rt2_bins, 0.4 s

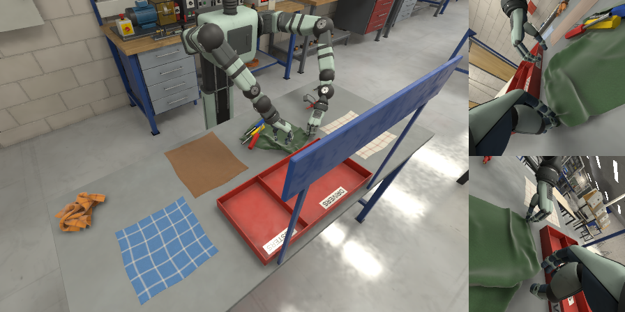R 563 -94 69, 4 -3 -100, 70 72 0, 31, tips 12 18 105, 18 61 105, 4 61 105, -11 61 102. L 575 85 20, 4 -8 -100, -45 89 -9, 0, tips 13 -36 105, 16 -46 106, 2 -38 106, -10 -39 103. Base. Camera 1077 -709 770, -57 40 -72, 59 81 -1

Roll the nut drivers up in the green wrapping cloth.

0 119 103 132 132 131 81 158 128 128 128 128 128 128 128 128 128 128 128 128 128 128 128 128 128 128 253 128 128 128 128 128 128 128 128 128 128 128 128 128 128 128
